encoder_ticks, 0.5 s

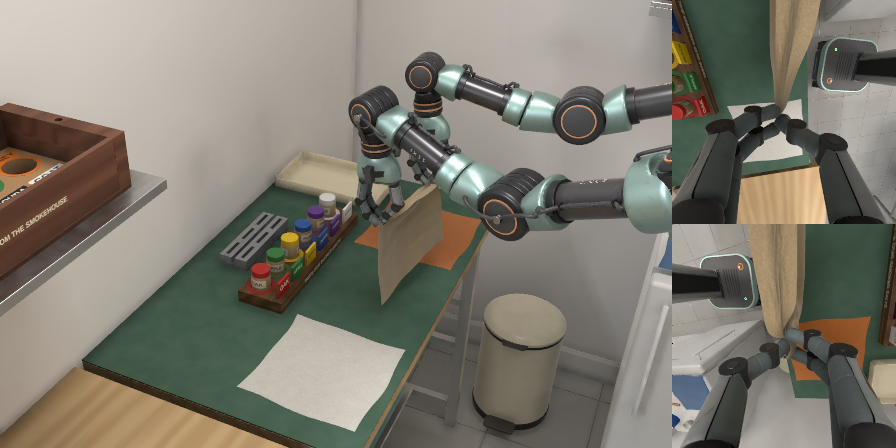R joints 61 -13 40 -3 -111 10, 630 -97 263, -17 2 -98, 98 2 -17, 0, tips 0 -1 144, 12 10 146, -12 13 145. L joints 54 -12 54 -2 -113 10, 629 109 268, -10 -7 -99, -99 -2 10, 0, tips 0 -1 143, 12 -12 145, -12 -11 145. Torso joints 861. Base. Camera -33 1274 1106, 47 -70 -54, -83 -56 2
2737,1895,2507,2009,787,2165,0,0,-1,144,12,10,146,-12,13,145,2665,1909,2660,2022,759,2167,0,0,-1,143,12,-12,145,-12,-11,145,861,0,0,2048

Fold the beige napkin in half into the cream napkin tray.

2736,1896,2500,2009,793,2165,0,0,15,134,12,-6,139,-12,3,141,2661,1909,2657,2021,764,2167,0,0,-16,134,12,1,140,-12,3,139,906,0,0,2048
